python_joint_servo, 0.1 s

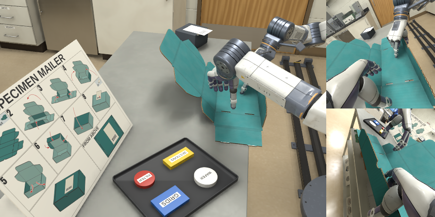R joints 50 26 -55 107 50 -73 12, 524 -1 792, 3 3 -100, 62 78 4, 66, tips 16 -8 123, 16 102 125, 6 44 75, -10 40 66, -21 39 60. L joints 69 44 -61 79 103 -74 -35, 598 188 857, -14 -11 -98, -40 91 -4, 79, tips 15 0 125, 21 -94 125, 4 -94 125, -12 -94 122, -27 -94 107. Torso joints 568. Base. Camera 564 1031 1374, 23 -79 -57, -96 -28 0
right.servo_j([0.871, 0.457, -0.963, 1.866, 0.872, -1.272, 0.202])
right.gripper.move(0.066)
right.move_thumb(0.016, -0.008, 0.123)
right.move_index(0.016, 0.102, 0.125)
right.move_middle(0.006, 0.044, 0.075)
right.move_ring(-0.010, 0.040, 0.066)
right.move_little(-0.021, 0.039, 0.060)
left.servo_j([1.210, 0.767, -1.060, 1.374, 1.800, -1.297, -0.613])
left.gripper.move(0.079)
left.move_thumb(0.015, 0.000, 0.125)
left.move_index(0.021, -0.094, 0.125)
left.move_middle(0.004, -0.094, 0.125)
left.move_ring(-0.012, -0.094, 0.122)
left.move_little(-0.027, -0.094, 0.107)
torso.move(0.568)
base.move(0.000, 0.000, 0.000)

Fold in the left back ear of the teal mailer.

right.servo_j([0.875, 0.448, -0.976, 1.843, 0.878, -1.294, 0.199])
right.gripper.move(0.051)
right.move_thumb(0.015, -0.008, 0.123)
right.move_index(0.017, 0.092, 0.127)
right.move_middle(0.006, 0.043, 0.075)
right.move_little(-0.021, 0.038, 0.060)
left.servo_j([1.207, 0.781, -1.040, 1.288, 1.836, -1.327, -0.587])
left.gripper.move(0.087)
left.move_thumb(0.015, 0.004, 0.125)
left.move_index(0.021, -0.098, 0.125)
left.move_middle(0.004, -0.098, 0.125)
left.move_ring(-0.012, -0.098, 0.122)
left.move_little(-0.028, -0.098, 0.105)
base.move(0.000, 0.000, -0.001)
